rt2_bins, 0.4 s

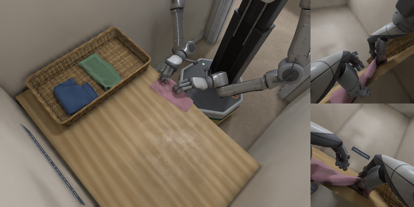R 568 9 30, 75 25 -61, 61 12 79, 0, tips 17 41 136, 26 54 136, 8 54 137, -11 52 132. L 533 89 4, 74 -30 -61, -60 13 -79, 64, tips 12 -11 134, 25 -91 135, 6 -91 135, -11 -91 131. Base. Camera 1070 496 1089, -31 -34 -89, -80 60 6

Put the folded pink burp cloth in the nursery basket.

0 128 128 128 128 128 128 255 128 128 128 128 128 128 128 128 128 128 128 128 136 128 138 128 128 127 97 128 128 128 128 128 128 128 128 128 128 128 128 128 128 128
